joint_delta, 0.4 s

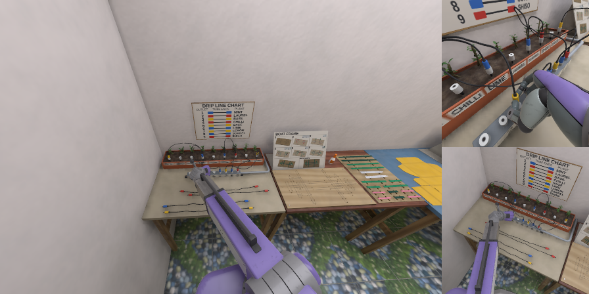R joints -16 73 128 -44 -43 128, 770 130 64, 57 33 -75, 33 -93 -15, 0, tips 18 38 103, 19 61 105, 7 32 69, -8 29 63, -18 31 56. Torso joints 704. Base. Camera 39 153 893, 74 -17 -64, -23 -97 0

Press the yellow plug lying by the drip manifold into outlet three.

R487481503419498547501t502512492i501490495m500500500r500500499l500500501 B500500500
